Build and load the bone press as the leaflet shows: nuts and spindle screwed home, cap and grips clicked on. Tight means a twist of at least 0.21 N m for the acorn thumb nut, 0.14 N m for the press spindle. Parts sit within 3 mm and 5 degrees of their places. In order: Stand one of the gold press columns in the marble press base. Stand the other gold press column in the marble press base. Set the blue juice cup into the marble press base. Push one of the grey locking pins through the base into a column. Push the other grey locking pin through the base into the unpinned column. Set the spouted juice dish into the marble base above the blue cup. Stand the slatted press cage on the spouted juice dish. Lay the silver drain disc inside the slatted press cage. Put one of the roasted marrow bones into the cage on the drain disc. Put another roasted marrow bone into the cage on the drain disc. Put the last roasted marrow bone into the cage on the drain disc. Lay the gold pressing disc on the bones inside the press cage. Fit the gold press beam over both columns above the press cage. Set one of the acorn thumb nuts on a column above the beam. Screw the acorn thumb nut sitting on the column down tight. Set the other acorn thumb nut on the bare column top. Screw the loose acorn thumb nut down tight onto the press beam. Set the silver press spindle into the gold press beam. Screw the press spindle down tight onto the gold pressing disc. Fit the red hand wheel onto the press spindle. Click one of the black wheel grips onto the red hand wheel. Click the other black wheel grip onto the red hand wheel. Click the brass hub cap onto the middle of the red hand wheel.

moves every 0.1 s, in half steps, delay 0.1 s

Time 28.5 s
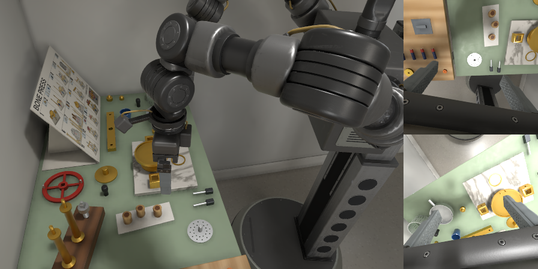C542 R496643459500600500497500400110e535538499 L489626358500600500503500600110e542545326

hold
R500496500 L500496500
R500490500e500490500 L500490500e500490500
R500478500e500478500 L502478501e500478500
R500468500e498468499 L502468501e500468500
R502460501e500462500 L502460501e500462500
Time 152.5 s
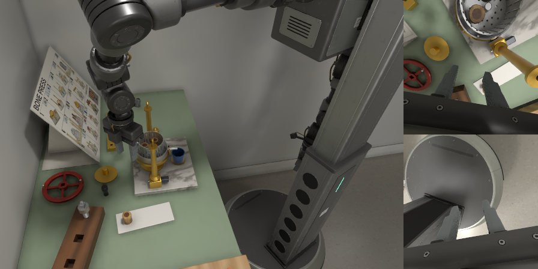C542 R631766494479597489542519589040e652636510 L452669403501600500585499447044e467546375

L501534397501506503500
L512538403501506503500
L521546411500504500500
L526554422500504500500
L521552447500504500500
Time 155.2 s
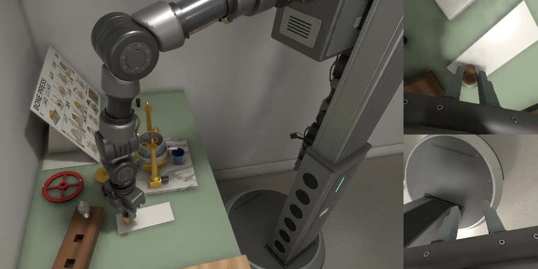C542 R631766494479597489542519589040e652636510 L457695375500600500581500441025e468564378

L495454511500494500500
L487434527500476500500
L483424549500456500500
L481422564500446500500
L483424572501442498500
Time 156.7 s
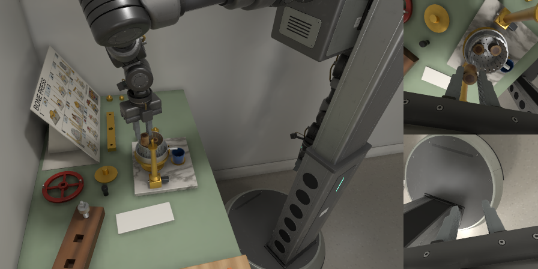C542 R631766494479597489542519589040e652636510 L467659425500600500579501562025e465550380

L522514514
L508504505
hold
hold
L498514499
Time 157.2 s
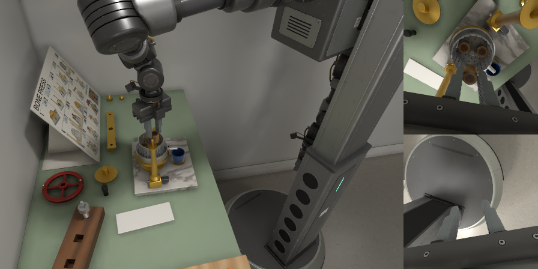C542 R631766494479597489542519589040e652636510 L471661428500600499575501567025e464552381

L498530499
L500538500
L500540500
L500540500
L500538500502500501500
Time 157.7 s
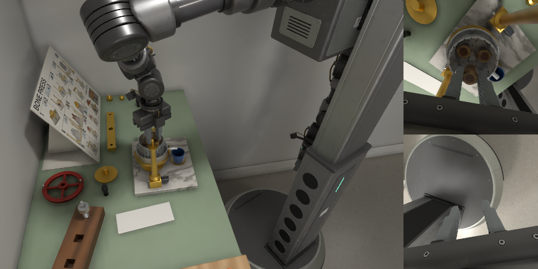C542 R631766494479597489542519589040e652636510 L471670428500600499575501567025e464557383

L500536500e496516514
L500530500
L499516502
hold
hold
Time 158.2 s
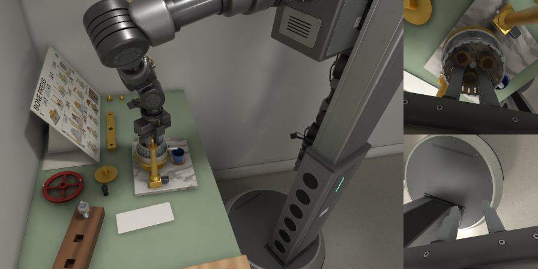C542 R631766494479597489542519589040e652636510 L470677428499600500574500567025e463561386

hold
hold
L502500501500500500510
L500500500500500500505
hold
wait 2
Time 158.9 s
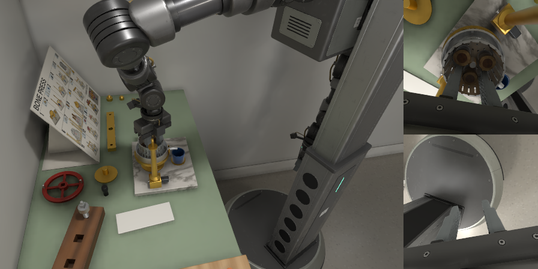C542 R631766494479597489542519589040e652636510 L470677428499600500574500567030e463561386

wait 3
L502480501
L502458501
L500442500
L497436498500500500512
L471438493498502499500
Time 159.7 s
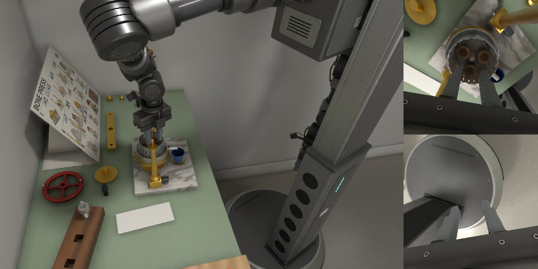C542 R631766494479597489542519589040e652636510 L470666428499600500575500567030e464554382

L444448488498504499500
L420474485500506500500
L406502481500506500500
L406530481500506500500
L414550483500508500500
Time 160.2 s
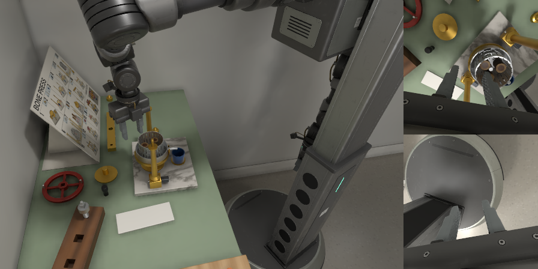C542 R631766494479597489542519589040e652636510 L450662423500600500578500563042e464551381

L422564484500508500500
L431572485500506500500
L439578488499506502500
L448578488499508502500
L465564492
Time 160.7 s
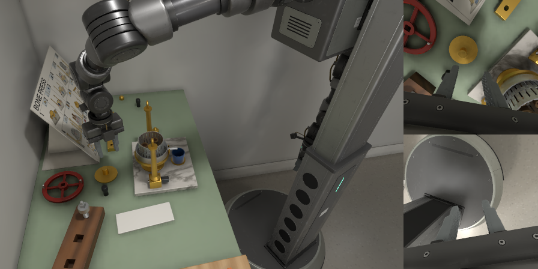C542 R631766494479597489542519589040e652636510 L432681420501600500582499557042e461565392

L480546494
L492524497
hold
L500500500
hold
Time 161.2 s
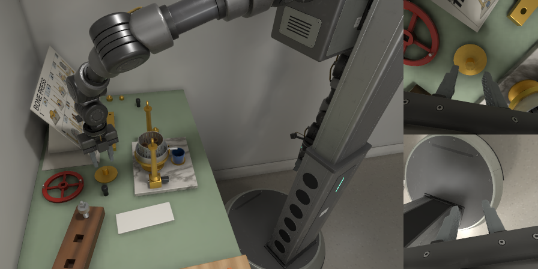C542 R631766494479597489542519589040e652636510 L429688419500600500582500557042e462571396

L500504500
L499518502500502500500
L499532502
L500540500
L500542500
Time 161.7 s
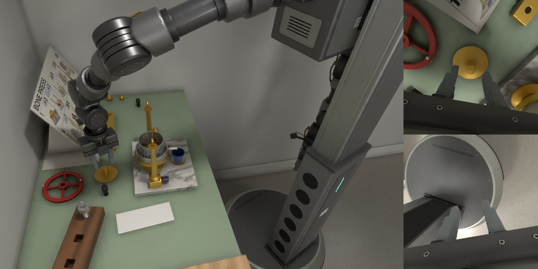C542 R631766494479597489542519589040e652636510 L429693419500600500583500556042e462576399

L500538500
L500530500
L500516500
hold
hold
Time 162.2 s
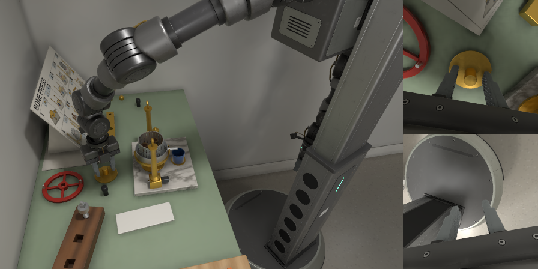C542 R631766494479597489542519589040e652636510 L428700419500600500583500556042e464581403

L500498500501500503460
L500500500501500503460
L500500500500500500460
L500500500500500500462
hold
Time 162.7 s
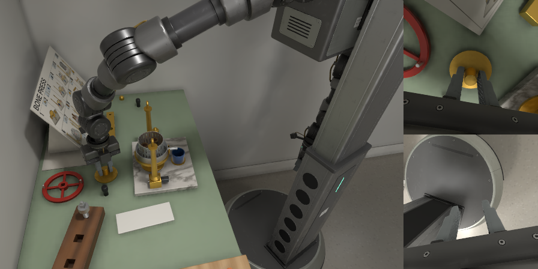C542 R631766494479597489542519589040e652636510 L428700419499600500583501556019e464581402

hold
hold
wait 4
L500478500500502500500e491476492
L502456501
L503428502
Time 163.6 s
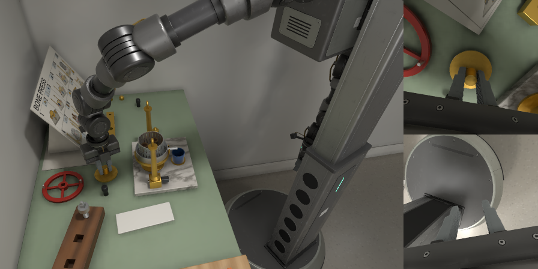C542 R631766494479597489542519589040e652636510 L428697419499600500583501555019e463579402

L511410505
L520400506
L530402509501502498500
L542408512
L555416518
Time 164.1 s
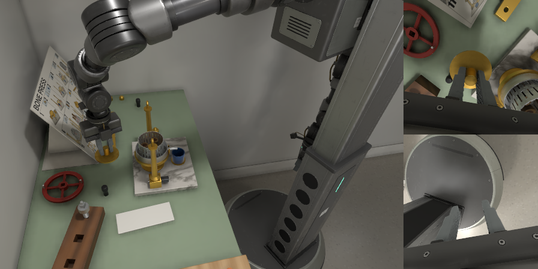C542 R631766494479597489542519589040e652636510 L435672421499600500584500555019e462558387

L569426522500502500500
L578438526
L586454526501502498500
L589472528501502498500
L589496528
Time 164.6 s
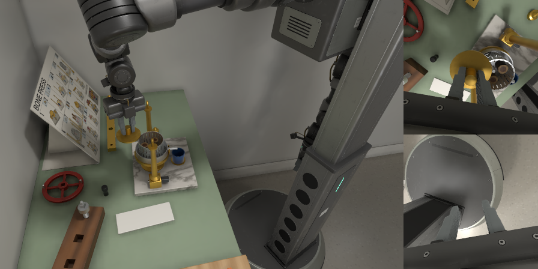C542 R631766494479597489542519589040e652636510 L453658427499600500584500554019e464549381

L579518524
L551532516498502499500
L525534509
L508522503
L501506498
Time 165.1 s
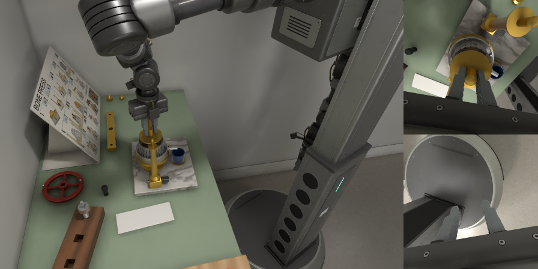C542 R631766494479597489542519589040e652636510 L467664431500600500585501553019e463555384

hold
hold
hold
L502498501
L502498501
hold
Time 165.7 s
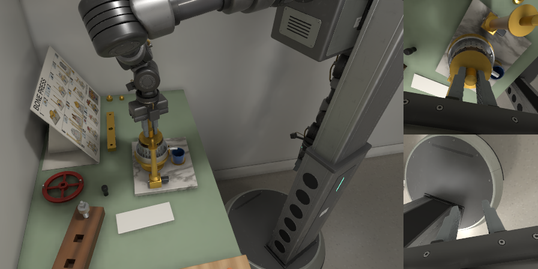C542 R631766494479597489542519589040e652636510 L468664431500600500585501553019e463555384

L502496501
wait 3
L500500500
L500506500
L502508501
L502508501502500501500
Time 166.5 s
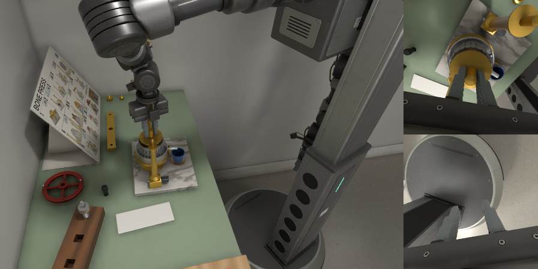C542 R631766494479597489542519589040e652636510 L468666431500600500585501553019e463556384

L500508500
L500508500
L500508500
L500510500499500502500
L500510500
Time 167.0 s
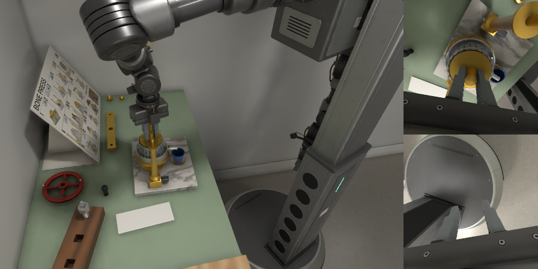C542 R631766494479597489542519589040e652636510 L467668431499600500585501553019e463558385

L502508501
L501508498
L501508498
L500508500
hold
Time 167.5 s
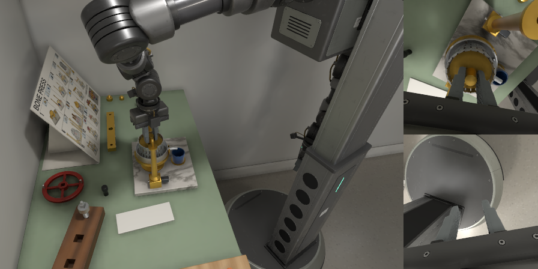C542 R631766494479597489542519589040e652636510 L468672431499600500585501553019e463560386

L500498500
hold
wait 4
L502498501500500500513
L502500501
hold
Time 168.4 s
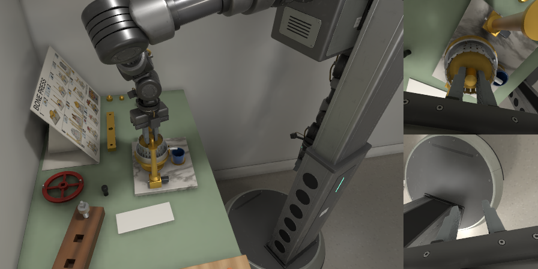C542 R631766494479597489542519589040e652636510 L468672431499600500585501553022e463560386

hold
hold
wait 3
L498498499
hold
hold
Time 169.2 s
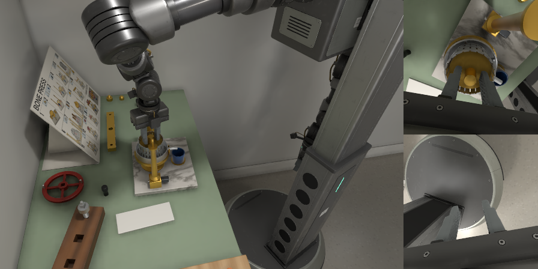C542 R631766494479597489542519589040e652636510 L467672431499600500585501553032e463560386

L500498500
L500480500
L500458500
L493440500501502498500
L481434500501504498508
